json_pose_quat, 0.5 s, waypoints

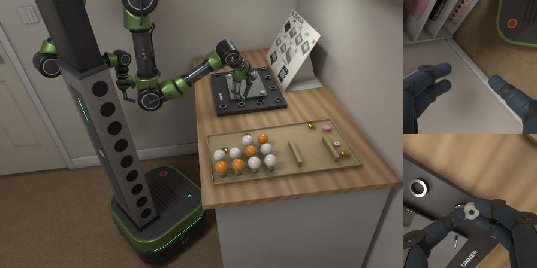R 388 -361 900, 0 -1 -100, -100 0 0, 11, tips 0 -14 145, 12 14 147, -12 12 147. L 163 220 790, 39 0 -92, -92 0 -39, 46, tips 0 32 145, 12 -31 147, -12 -30 147. Base. Camera -439 -1171 1594, 46 65 -61, 75 -65 -12
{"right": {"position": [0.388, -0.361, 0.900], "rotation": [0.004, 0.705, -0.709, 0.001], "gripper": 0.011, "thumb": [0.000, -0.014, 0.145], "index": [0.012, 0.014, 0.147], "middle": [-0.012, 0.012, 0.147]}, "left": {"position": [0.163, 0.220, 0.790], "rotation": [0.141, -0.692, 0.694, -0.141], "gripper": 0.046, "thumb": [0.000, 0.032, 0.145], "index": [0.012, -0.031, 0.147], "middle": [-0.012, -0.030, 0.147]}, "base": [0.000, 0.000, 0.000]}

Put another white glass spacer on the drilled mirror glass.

{"right": {"position": [0.428, -0.268, 0.888], "rotation": [-0.001, 0.781, -0.624, -0.001], "gripper": 0.000, "thumb": [0.000, -0.012, 0.145], "index": [0.012, 0.011, 0.146], "middle": [-0.012, 0.011, 0.146]}, "left": {"position": [0.164, 0.219, 0.790], "thumb": [0.000, 0.033, 0.146], "index": [0.012, -0.032, 0.147], "middle": [-0.012, -0.031, 0.146]}}
